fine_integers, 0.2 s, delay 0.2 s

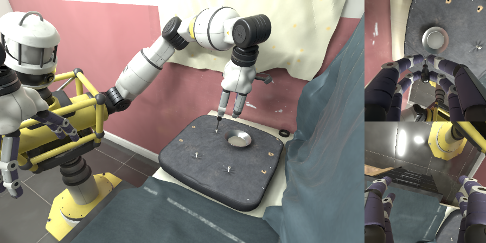R 479 -83 218, 0 0 -100, -58 81 0, 202, tips 29 -117 235, 29 116 235, -29 116 235, -29 -116 235. L 683 593 221, -20 14 -97, 51 -83 -22, 11, tips 29 19 235, 29 -18 235, -29 -22 235, -29 24 235. Camera 1106 -32 672, -62 53 -58, 65 76 0
47866,-8283,21773,9604,-29911,-11,20170,2948,-11663,23464,2948,11641,23470,-2948,11642,23470,-2948,-11641,23470,68283,59275,22126,-28243,-8200,2231,1123,2948,1852,23478,2948,-1831,23480,-2948,-2175,23483,-2948,2367,23521

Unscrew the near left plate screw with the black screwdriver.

47890,-8266,21777,9603,-29908,-4,20170,2948,-11659,23465,2948,11634,23473,-2948,11634,23473,-2948,-11634,23473,66666,60582,22293,-22576,-17852,1000,1180,2948,1896,23431,2948,-1847,23489,-2948,2609,20913,-2948,-2598,20904
